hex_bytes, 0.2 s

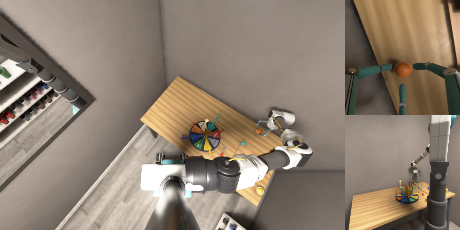R 738 1200 326, 0 100 0, -99 0 -11, 56, tips 0 -34 200, 30 17 200, -30 17 200. Base. Camera 2027, -1 93 36, 100 1 0

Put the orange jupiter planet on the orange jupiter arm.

8057F9891800800800ADA800800800800800800800800800800800800
